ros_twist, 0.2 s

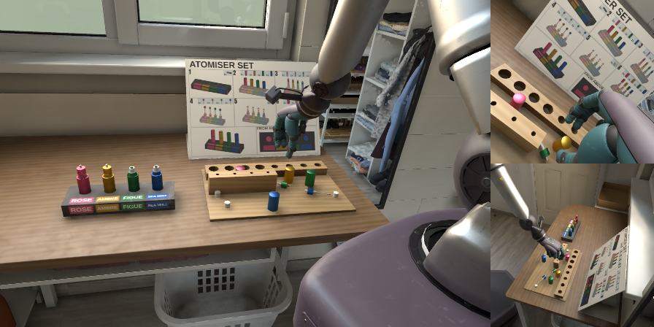R 568 -131 126, 4 -1 -100, 98 -21 5, 37, tips 15 21 125, 23 73 125, 6 73 126, -10 40 66, -22 39 60. Camera -31 339 479, 76 -45 -47, -48 -87 7

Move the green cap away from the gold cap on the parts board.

twist: {linear: {x: -0.052, y: -0.207, z: -0.067}, angular: {x: 0.00, y: -0.01, z: -0.12}}
gripper: {position: 0.038}
thumb: {thumb_x: 0.000, thumb_y: 0.000, thumb_z: 0.000}
index: {index_x: 0.000, index_y: 0.000, index_z: 0.000}
middle: {middle_x: 0.000, middle_y: 0.000, middle_z: 0.000}
ring: {ring_x: 0.000, ring_y: 0.000, ring_z: 0.000}
little: {little_x: 0.000, little_y: 0.000, little_z: 0.000}
